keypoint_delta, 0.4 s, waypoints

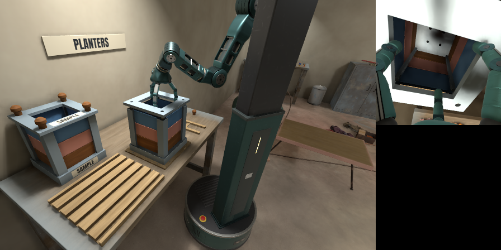R -114 346 837, 0 100 0, 72 0 -69, 130, tips 0 -74 153, 62 36 154, -64 37 154. Base. Camera 1398, 3 50 87, 100 -6 0

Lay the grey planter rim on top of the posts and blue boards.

R501510500486499513512499488t500483495i542524473m460523474 B500500500
